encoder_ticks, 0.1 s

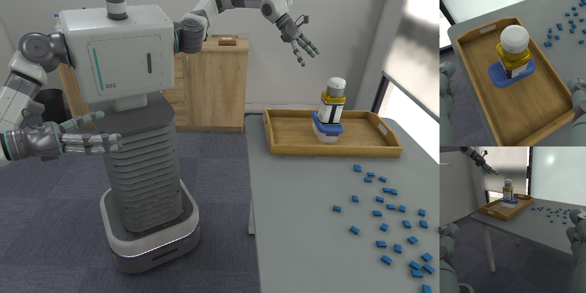R joints 46 37 -7 107 125 -81 41, 575 -148 1068, -7 99 -7, 100 8 2, 126, tips 0 -75 146, 12 74 147, -12 74 147. L joints 86 143 -64 125 -86 51 -68, 364 632 1062, 61 37 -70, 51 -86 0, 126, tips 0 75 145, 12 -74 147, -12 -74 146. Torso joints 167. Camera 1168 -178 1383, -73 39 -56, 47 89 1
2572,2474,1971,3261,3471,1132,2511,126,0,-75,146,12,74,147,-12,74,147,3024,3670,1316,3467,1072,2626,1271,126,0,75,145,12,-74,147,-12,-74,146,167

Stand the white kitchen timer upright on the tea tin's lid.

done
